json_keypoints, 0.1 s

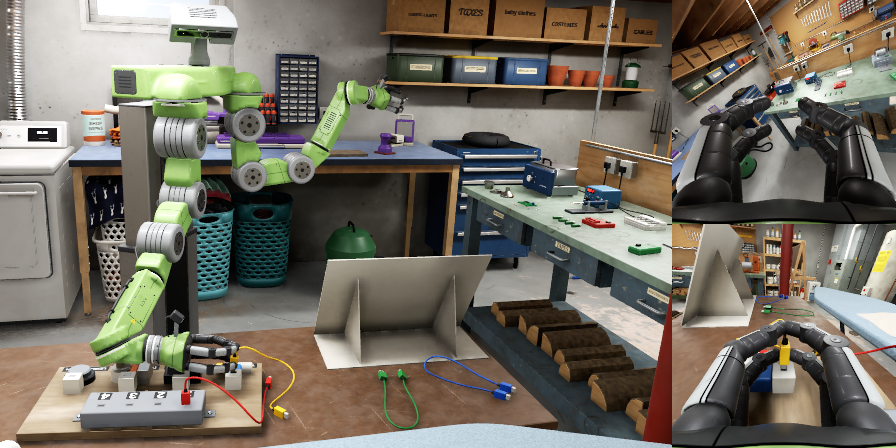R 380 -523 97, 94 35 -8, 35 -93 8, 0, tips 19 -3 146, 18 6 146, -18 11 145, -18 -11 145. L 495 640 586, 54 83 -10, 71 -52 -48, 29, tips 18 23 147, 18 -23 146, -18 -23 146, -18 23 146. Base. Camera 916 -1625 726, -26 93 -26, 96 28 4
{"right": {"points": [268.2, -564.2, 105.9, 377.0, -513.4, 95.9, 384.0, -532.0, 97.5], "thumb": [18.8, -2.6, 146.5], "index": [18.4, 6.3, 145.6], "middle": [-18.4, 10.5, 145.4], "ring": [-18.4, -10.6, 145.3]}, "left": {"points": [430.5, 540.2, 598.3, 512.9, 627.6, 574.3, 477.9, 653.2, 597.9], "thumb": [18.4, 22.8, 146.7], "index": [18.4, -22.6, 146.3], "middle": [-18.4, -22.6, 146.3], "ring": [-18.4, 22.6, 146.2]}, "base": [0.0, 0.0, 0.000]}

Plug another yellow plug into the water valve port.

{"right": {"points": [266.4, -564.0, 99.3, 375.0, -513.1, 89.3, 382.2, -532.1, 90.9], "thumb": [18.2, 28.6, 123.9], "index": [18.4, -34.8, 114.7], "middle": [-18.4, -30.3, 116.8], "ring": [-18.4, 29.5, 116.7]}, "left": {"points": [430.5, 540.2, 598.3, 513.0, 627.6, 574.3, 478.0, 653.2, 597.8]}}
